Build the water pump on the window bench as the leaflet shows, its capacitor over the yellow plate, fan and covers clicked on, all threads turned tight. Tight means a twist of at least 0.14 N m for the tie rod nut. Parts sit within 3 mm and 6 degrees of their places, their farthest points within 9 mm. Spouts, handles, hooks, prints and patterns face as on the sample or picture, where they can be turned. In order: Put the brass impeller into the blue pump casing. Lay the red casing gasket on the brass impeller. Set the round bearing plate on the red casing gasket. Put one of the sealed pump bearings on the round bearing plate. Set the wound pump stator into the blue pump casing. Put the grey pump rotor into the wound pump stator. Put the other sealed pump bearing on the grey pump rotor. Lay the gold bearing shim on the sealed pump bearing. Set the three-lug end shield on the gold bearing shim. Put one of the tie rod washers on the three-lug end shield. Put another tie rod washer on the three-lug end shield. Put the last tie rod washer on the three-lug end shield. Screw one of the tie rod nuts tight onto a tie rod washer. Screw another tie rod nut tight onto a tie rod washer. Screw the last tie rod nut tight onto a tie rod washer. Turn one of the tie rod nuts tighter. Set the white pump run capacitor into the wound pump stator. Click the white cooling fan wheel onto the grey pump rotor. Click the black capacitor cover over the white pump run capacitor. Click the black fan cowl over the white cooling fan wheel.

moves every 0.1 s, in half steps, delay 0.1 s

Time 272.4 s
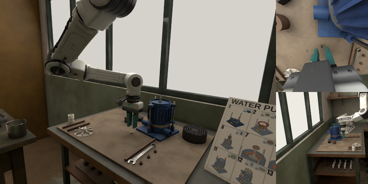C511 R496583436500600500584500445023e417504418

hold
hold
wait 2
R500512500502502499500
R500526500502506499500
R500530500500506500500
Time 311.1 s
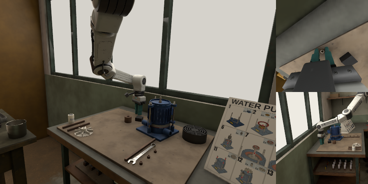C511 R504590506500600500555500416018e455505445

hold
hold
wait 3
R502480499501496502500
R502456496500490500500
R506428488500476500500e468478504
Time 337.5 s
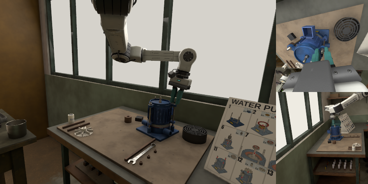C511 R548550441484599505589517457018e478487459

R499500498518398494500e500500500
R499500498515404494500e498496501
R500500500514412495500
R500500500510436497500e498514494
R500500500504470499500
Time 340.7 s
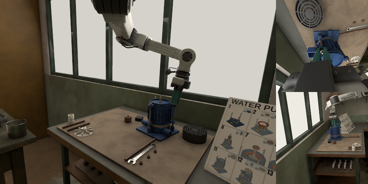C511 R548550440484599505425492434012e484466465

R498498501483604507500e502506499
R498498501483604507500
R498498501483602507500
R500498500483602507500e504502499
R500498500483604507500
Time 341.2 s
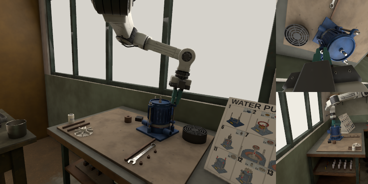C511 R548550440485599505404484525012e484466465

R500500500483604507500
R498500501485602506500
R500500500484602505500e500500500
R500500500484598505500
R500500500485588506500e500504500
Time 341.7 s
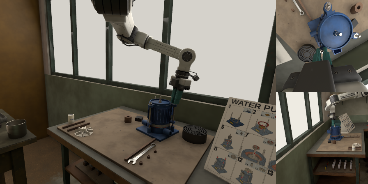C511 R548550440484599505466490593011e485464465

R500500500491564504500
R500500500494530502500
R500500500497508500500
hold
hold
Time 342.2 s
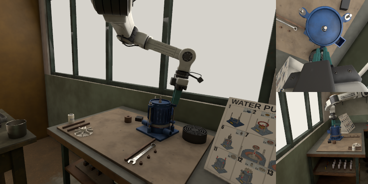C511 R548550441484599505502495600011e485465465

R500500500500502500510
R500500500500502500507
hold
R500500500500500500500
hold
hold
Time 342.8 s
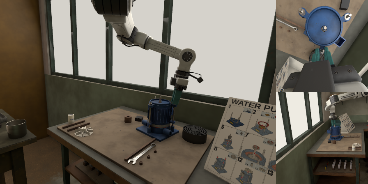C511 R548550441484599505503495600018e485465465

R500498500502484499500
R500498500508454497500
R500498500512428496500
R499498498515414497500
R500498500516406495500
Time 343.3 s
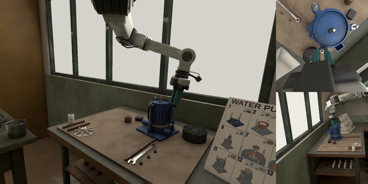C511 R548550441484599505457489590018e484468465

R500500500516402495500
R500498500516402495500
R500498500516402495500
R500498500516402495500e494520495
R500500500516402495500
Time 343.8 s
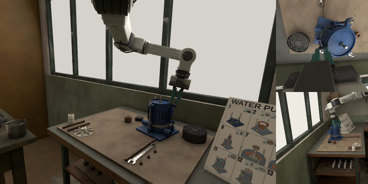C511 R548550441484599505403483519018e481474463

R499500498516402495500
R499500498516402495500
R500500500516402495500e492526493
R500500500516402495500
R500502500516402495500
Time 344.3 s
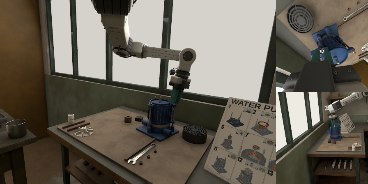C511 R548550441484599505426491433018e479482461

R500500500516402495500
R500500500516408495500
R499500498514418495500e498508497
R499500498509442496500e502484506
R500500500504472499500
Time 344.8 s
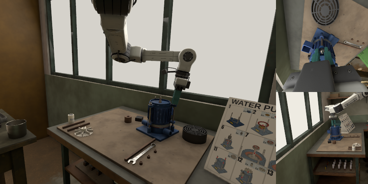C511 R548550441484599505494504400018e478486460

hold
hold
hold
R500498500500500500481
hold
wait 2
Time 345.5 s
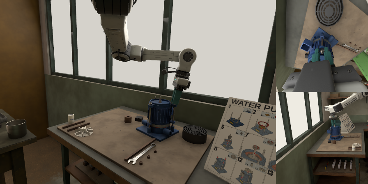C511 R548550440484599505497504400013e478486460

hold
hold
R500500500498514501500
R500500500494538502500
R500500500490560503500
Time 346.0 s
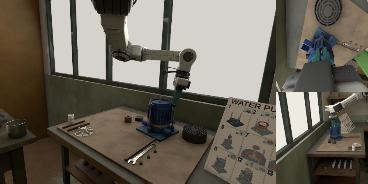C511 R548550441484599505485503401011e479485460

R500500500488574504500
R500500500486580505500e508468511
R500500500486582505500
R500500500486578505500
R500498500488572504500
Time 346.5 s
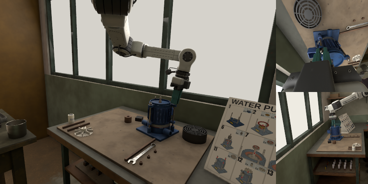C511 R548550441484599505426492434012e480479462

R500498500491552504500
R500498500495526504500
hold
hold
R500498500498502501510
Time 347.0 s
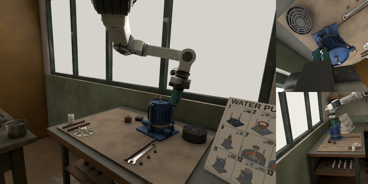C511 R548550441484599505413488453012e481477463

R500498500500502500507
hold
hold
hold
hold
hold
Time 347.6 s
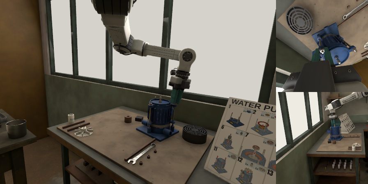C511 R548550441484599505412489453019e481477463

hold
R497480500501494502500
R493458500503484500500
R468446504513458498503e472472506
R439448508521432495500e442474503
R411464511522420493500
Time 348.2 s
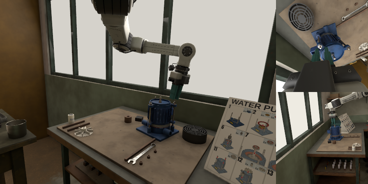C511 R544541441484598508425493434019e474472464

R395484512522420493500
R389500512522426493500
R391508510521430492500
R389514512521434492500
R389520512520436490500
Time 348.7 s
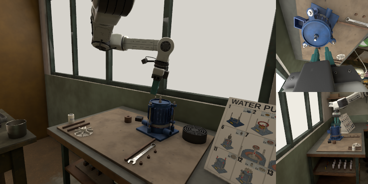C511 R516539445483597517485514402022e443475455

R391524510518438491500
R394526511518440491500
R394528511519442489500e391506409
R394530511521444487500
R394532511521444487500
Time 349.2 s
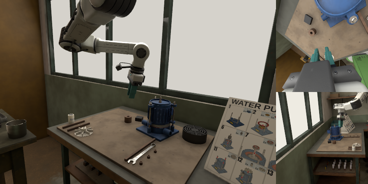C511 R486547448481595524542530414022e413478432

R394534511519444486500
R394536511518444484500
R397540511518444484500
R398542510520444483500
R398544510520444483500
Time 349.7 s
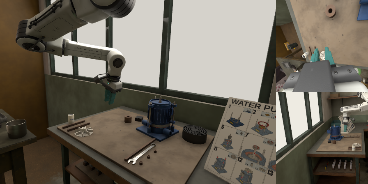C511 R458557451480593530582533454022e395482397

R398546510521442482500
R404550511522442479500
R405554510523440478500
R410558509525438477500e524548408
R427558509524440475500e521534440
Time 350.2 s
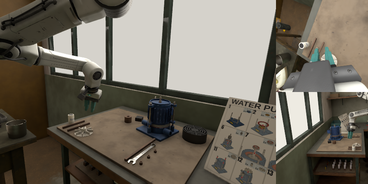C511 R432571454479590538598519511022e396492367

R448554506521446477500e516524468
R471540504515462484500e509516486
R488522501508480491500e505508496
R497508500503492498500e501502502
hold
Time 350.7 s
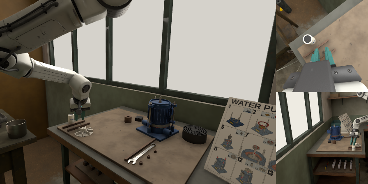C511 R422581455478588542589500546022e399496363

R503498500500500500500
hold
hold
R500500500
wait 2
R500506500500496500500
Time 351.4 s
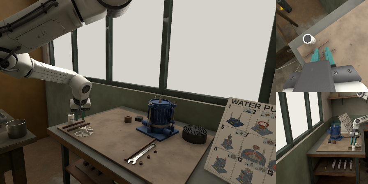C511 R422581455477588542589500546022e399496363

R499514498500492500500
R499520498500488500500e509518506
R499522498500486500500e505514511
R500522500500490500500e502506516
R500520500e499500516
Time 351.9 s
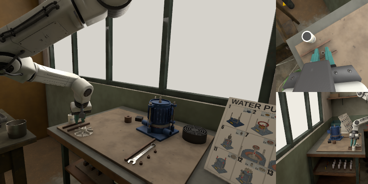C511 R422586455474588540584500555022e400499365

R499514498
R500508500
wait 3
R500498500500500500478
hold
hold
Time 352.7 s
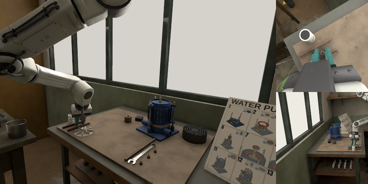C511 R422588455474588540584500555022e400499366

hold
hold
hold
hold
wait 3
R504484499
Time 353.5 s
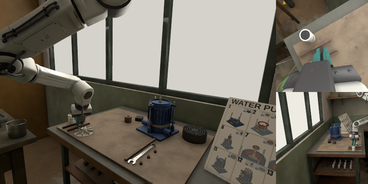C511 R422588455474588540584500555011e400499366

R513464501
R540448503
R568442508
R584440510
R590444511
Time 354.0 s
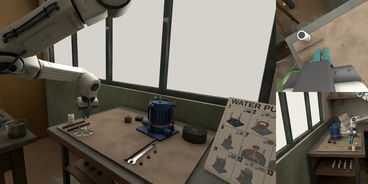C511 R435575456474588540584500555011e401500369

R594446510
R596450509
R596452509e529534570
R597454511
R598454512
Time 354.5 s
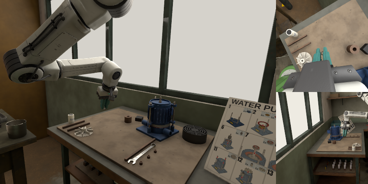C511 R460562459474588540584500555011e408509386

R600456511
R600458511
R599460509
R588464508e562510591
R578470508e532452625
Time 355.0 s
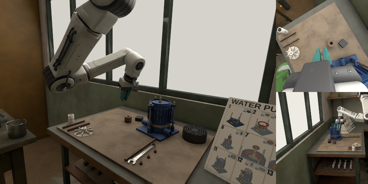C511 R486551461473588540583500555011e426518409

R574472510e528410653
R587468511e554398659
R600466511e584410642
R607468511e604426615
R601474510e604442585
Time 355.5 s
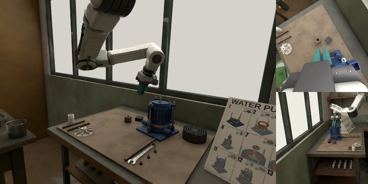C511 R510542464473588540583501555011e443496447

R588486508e591448563
R569498506e573456546
R540506503e542470526
R517508503e517482513
hold
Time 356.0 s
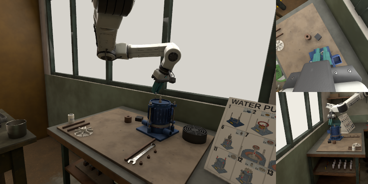C511 R526542466473588540583500555011e460486457

hold
hold
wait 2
R499512498e500500500
R499522498e500494503
R499520498e504488505
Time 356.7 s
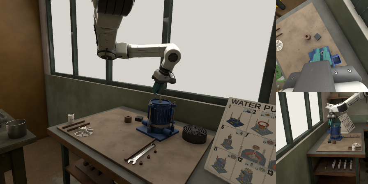C511 R526544465473588540584500555011e460485458

R499512498e504488505
Re501492504
hold
hold
hold
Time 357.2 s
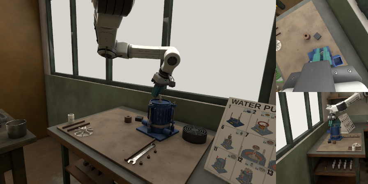C511 R526546465474588540584500555011e461483459

R500506500e501496502
R500512500e505490504
R500512500e506486505
Re505484506
R500506500
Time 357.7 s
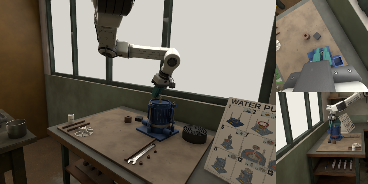C511 R526547465474588540584500555011e462480460

hold
hold
R500502500500500500510e502492503
R500500500500500500507e505484506
Re504488505
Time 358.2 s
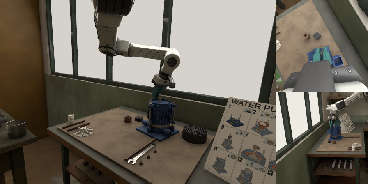C511 R526547465473588540583500555011e462478461

hold
R500498500496500498500e496492501
R502500499495500496500e492486503
R499500498492500496500e490492500
R500500497492500496500
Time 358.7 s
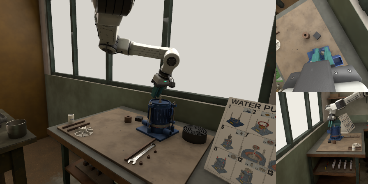C511 R526548465475589538584500555018e461476461

R500500500492500496500
R500502500492500496500
R500502500491500494500
R502502499491500494500
R500500497492500496500
